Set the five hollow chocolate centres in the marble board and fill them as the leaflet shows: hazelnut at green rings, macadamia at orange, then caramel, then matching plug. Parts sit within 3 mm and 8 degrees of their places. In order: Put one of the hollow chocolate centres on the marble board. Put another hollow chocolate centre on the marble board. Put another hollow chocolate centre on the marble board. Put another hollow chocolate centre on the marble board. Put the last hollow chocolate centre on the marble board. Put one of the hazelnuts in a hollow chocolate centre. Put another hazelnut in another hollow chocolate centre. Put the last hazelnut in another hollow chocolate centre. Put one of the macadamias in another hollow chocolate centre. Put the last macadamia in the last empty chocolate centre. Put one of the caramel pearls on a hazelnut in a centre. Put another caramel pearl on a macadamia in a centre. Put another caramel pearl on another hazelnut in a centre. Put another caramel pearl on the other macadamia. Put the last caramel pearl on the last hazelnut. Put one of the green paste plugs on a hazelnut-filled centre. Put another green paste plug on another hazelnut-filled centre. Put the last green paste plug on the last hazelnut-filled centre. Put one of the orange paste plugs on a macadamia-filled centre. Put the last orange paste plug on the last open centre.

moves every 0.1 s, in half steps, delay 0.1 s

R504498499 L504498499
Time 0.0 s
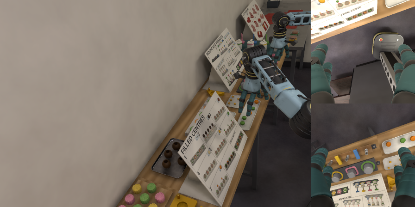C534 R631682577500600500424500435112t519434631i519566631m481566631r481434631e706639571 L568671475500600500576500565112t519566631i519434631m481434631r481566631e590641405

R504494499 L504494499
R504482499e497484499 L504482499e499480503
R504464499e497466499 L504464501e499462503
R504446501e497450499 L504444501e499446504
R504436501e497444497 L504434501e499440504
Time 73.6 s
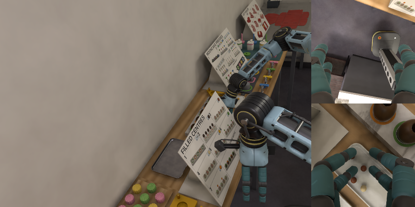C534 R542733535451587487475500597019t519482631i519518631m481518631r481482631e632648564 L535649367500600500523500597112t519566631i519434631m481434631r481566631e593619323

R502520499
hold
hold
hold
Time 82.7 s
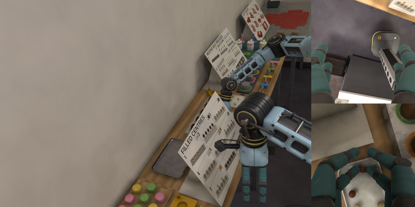C534 R538735525465587465430500571009t519488631i519513630m481512631r481487631e625653560 L535649367500600500523500597112t519566631i519434631m481434631r481566631e593619323

Ri500497499
hold
Rt500498501i500501501m500500501r500501500
Rm500500501
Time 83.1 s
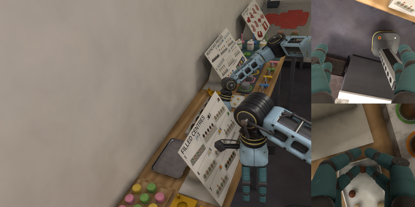C534 R538735525465587465430500571004t519490630i519510630m481512631r481487631e625653560 L535649367500600500523500597112t519566631i519434631m481434631r481566631e593619323

Rm500499500
Rm500500499r500502500
Rr500503500
R502490499m500499499
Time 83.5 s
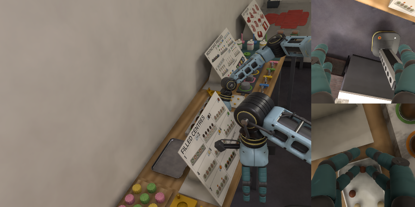C534 R538735525465587465430500571008t519488631i519512631m481513631r481486631e625653560 L535649367500600500523500597112t519566631i519434631m481434631r481566631e593619324

R502470499e502482506
R499446503498504501500
R495424510498514501500r500503499
R487422519500524500500
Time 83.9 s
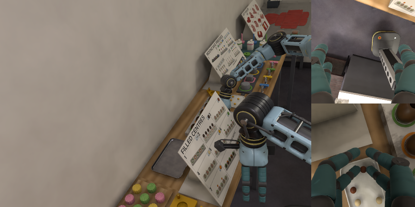C534 R538728526464587465432501573008t519488631i519512631m481513631r481487632e626650561 L535649367500600500523500597112t519566631i519434631m481434631r481566631e593619324

R477436531500536500500m500497500
R469456540501544502500
R467472545501548502500
R467482547501548502500m500497499
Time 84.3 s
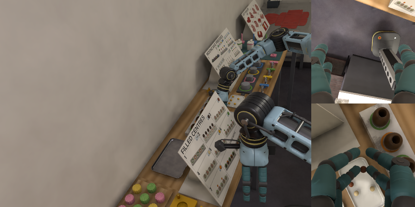C534 R533720532457587475450500586008t519488631i519512631m481513632r481487632e627646562 L535649367500600500523500597112t519566631i519434631m481434631r481566631e593619324

R468486544500548500500r500503498
R469490546500550500500m500496498
R469494546501550502500
R468496549501550502500r500504499
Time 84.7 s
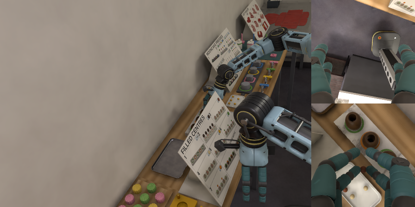C534 R527718540452587487476501597008t519488631i519512631m481513631r481487631e625646562 L535649367500600500523500597112t519566631i519434631m481434631r481566631e593619324

R465498552501550502500r500504499
R463498554501546502500
R462498555503540501500
R467498547503528501500
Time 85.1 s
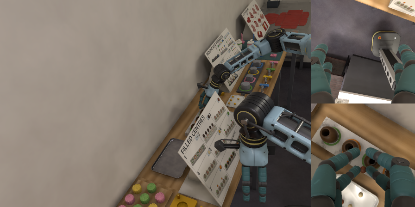C534 R521718549450587500502501600008t519488631i519512631m481513631r481487631e621646560 L535649367500600500523500597112t519566631i519434631m481434631r481566631e593619324

R480498530m500496499
R492498513500508500500
hold
hold
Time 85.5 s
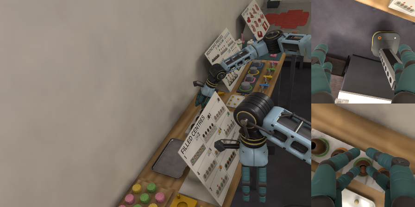C534 R518718553450587504509500600008t519488631i519512631m481513631r481487631e619647559 L535649367500600500523500597112t519566631i519434631m481434631r481566631e593619323

Rr500505498
Rm500495498
R504510501
R508522499503500501500
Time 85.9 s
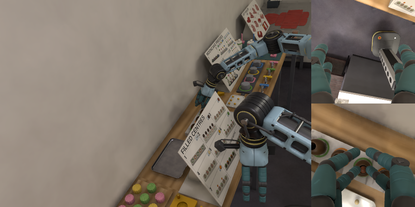C534 R518718553450587505509500600008t519488631i519512631m481513631r481488631e619647559 L535649367500600500523500597112t519566631i519434631m481434631r481566631e593619323

R508528499r500505499e497502497
R506526500
R504516501500500500500
hold
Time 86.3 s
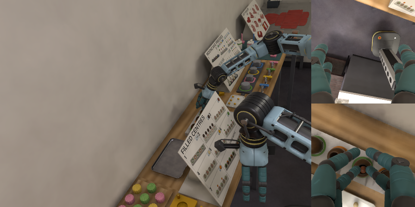C534 R519722553450586505509499600008t519488631i519512631m481512631r481488631e618647558 L535649367500600500523500597112t519566631i519434631m481434631r481566631e593619323

Rr500505498
Rm500495498
hold
hold
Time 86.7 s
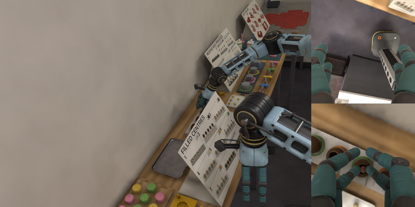C534 R519723553450586505509500600008t519488631i519512631m481512631r481488631e618648558 L535649367500600500523500597112t519566631i519434631m481434631r481566631e593619323

Rt500494500i500506500m500501498r500498498
Rm500503498r500497498
Rr500497498
Rm500504500r500497500
Rm500503501r500497501
